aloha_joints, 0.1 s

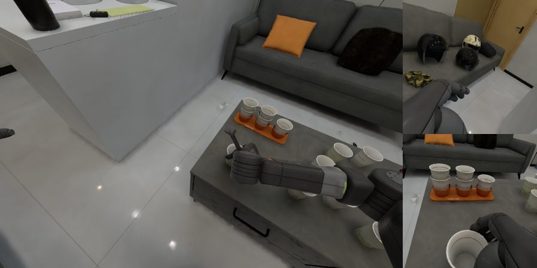R joints 91 47 -85 118 22 -99 148, 609 -233 537, 44 17 -88, 36 -93 0, 62, tips 15 7 125, 21 84 126, 4 84 125, -12 79 121, -27 81 109. L joints 7 145 35 144 -101 99 28, 500 322 824, 80 22 -56, 27 -96 0, 96, tips 15 12 123, 21 -106 124, 4 -106 125, -13 -107 122, -28 -104 102. Torso joints 20. Base. Camera 328 -15 1029, 61 -15 -78, -14 -99 8
[0.130, 2.538, 0.611, 2.508, -1.757, 1.720, 0.491, 1.00, 0.015, 0.012, 0.123, 0.021, -0.106, 0.124, 0.004, -0.106, 0.125, -0.013, -0.107, 0.122, -0.028, -0.104, 0.102, 1.580, 0.826, -1.483, 2.052, 0.392, -1.720, 2.576, 0.64, 0.015, 0.007, 0.125, 0.021, 0.084, 0.126, 0.004, 0.084, 0.125, -0.012, 0.079, 0.121, -0.027, 0.081, 0.109, 0.020, 0.000, 0.000, 0.000]

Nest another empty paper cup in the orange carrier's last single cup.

[0.129, 2.538, 0.611, 2.508, -1.757, 1.720, 0.492, 1.00, 0.015, 0.012, 0.123, 0.021, -0.106, 0.124, 0.004, -0.106, 0.125, -0.013, -0.107, 0.122, -0.028, -0.104, 0.102, 1.614, 0.908, -1.427, 2.027, 0.450, -1.667, 2.497, 0.61, 0.015, 0.009, 0.125, 0.021, 0.082, 0.126, 0.004, 0.083, 0.125, -0.012, 0.078, 0.121, -0.027, 0.081, 0.109, 0.020, 0.000, 0.000, 0.000]
